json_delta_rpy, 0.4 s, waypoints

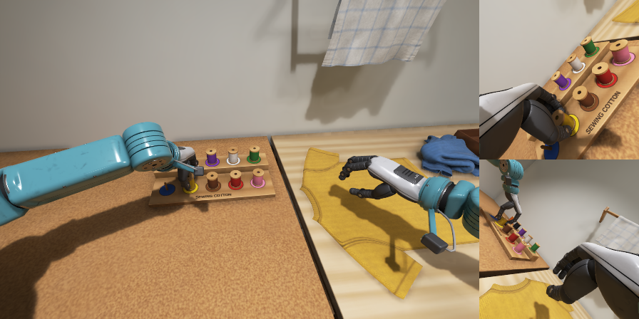R 545 -260 897, 49 33 -81, 67 46 59, 24, tips 15 27 124, 21 66 125, 4 66 125. L 604 137 846, 3 1 -100, -100 8 -3, 23, tips 15 -28 124, 21 -66 125, 4 -65 125. Base. Head 0 40. Camera 202 0 1259, 76 0 -64, 0 -100 0

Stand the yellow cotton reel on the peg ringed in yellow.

{"right": {"position": {"x": -0.1, "y": 0.0, "z": 0.1}, "thumb": {"thumb_x": -0.1, "thumb_y": -0.7, "thumb_z": 0.2}, "index": {"index_x": -0.2, "index_y": 0.3, "index_z": -0.4}, "middle": {"middle_x": 0.0, "middle_y": -0.1, "middle_z": 0.0}}, "left": {"position": {"x": 0.2, "y": 0.5, "z": -4.8}, "grip": 0.08, "thumb": {"thumb_x": 0.0, "thumb_y": -11.0, "thumb_z": -2.0}, "index": {"index_x": -0.6, "index_y": 9.5, "index_z": -2.5}, "middle": {"middle_x": 0.2, "middle_y": 2.9, "middle_z": -0.9}}, "base": {"forward": -0.1, "left": 0.0, "turn_left": 0.0}}
